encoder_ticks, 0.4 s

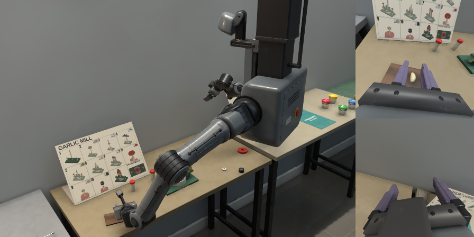R joints 20 49 -29 134 23 -100 3, 514 -337 1140, 71 -40 -58, -3 -84 54, 94. L joints 58 78 -122 81 37 24 -100, 473 496 883, 77 -47 -42, -53 -85 0, 33. Torso joints 479. Base. Camera -520 1369 1919, 54 -72 -43, -81 -58 -4
2276,2603,1723,3568,2309,912,2077,94,2711,2938,659,2967,2466,2322,914,33,479,0,0,2048

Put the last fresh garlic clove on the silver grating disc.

2275,2603,1723,3568,2309,912,2077,94,2640,2881,669,2895,2535,2310,950,33,479,0,0,2048
